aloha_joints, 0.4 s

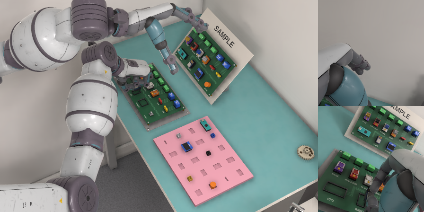R joints 42 9 -35 79 -7 -85 63, 795 -77 869, 4 1 -100, 85 -52 2, 1, tips 24 43 133, 27 73 135, 9 55 79. L joints 62 -1 -50 97 15 -70 83, 710 -325 1266, 21 -72 -66, -97 -10 -21, 119, tips 21 14 152, 30 -130 154, 6 -130 154. Torso joints 569. Base. Camera 35 -747 1988, 51 38 -77, 60 -80 0
[1.076, -0.022, -0.867, 1.692, 0.258, -1.224, 1.442, 1.00, 0.021, 0.014, 0.152, 0.030, -0.130, 0.154, 0.006, -0.130, 0.154, 0.740, 0.154, -0.619, 1.382, -0.117, -1.488, 1.094, 0.01, 0.024, 0.043, 0.133, 0.027, 0.073, 0.135, 0.009, 0.055, 0.079, 0.569, 0.000, 0.000, 0.000]

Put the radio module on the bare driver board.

[1.075, -0.022, -0.866, 1.692, 0.259, -1.224, 1.442, 1.00, 0.021, 0.013, 0.152, 0.030, -0.130, 0.154, 0.006, -0.130, 0.154, 0.740, 0.145, -0.622, 1.371, -0.124, -1.478, 1.102, 0.00, 0.025, 0.050, 0.130, 0.028, 0.067, 0.132, 0.009, 0.055, 0.078, 0.569, 0.000, 0.000, 0.000]
